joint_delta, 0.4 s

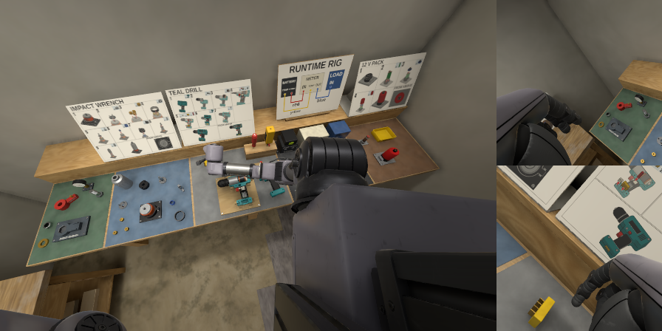R joints -3 23 88 -8 -66 66, 432 -496 914, 2 5 -100, 53 -85 -3, 33, tips 15 14 124, 23 79 126, 5 44 74, -11 40 66, -27 38 59. L joints 83 -23 67 162 115 -170, 621 -50 1498, 0 0 -100, -100 0 0, 96, tips 15 12 123, 26 -105 124, 5 -106 125, -16 -106 122, -40 -102 103. Torso joints 789. Base. Head -83 62. Camera 168 -63 1723, 6 -46 -89, -99 -12 0

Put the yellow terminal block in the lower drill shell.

R594434405377403620499t500500500i500500500m500500500r500500500l500500500 B500500500
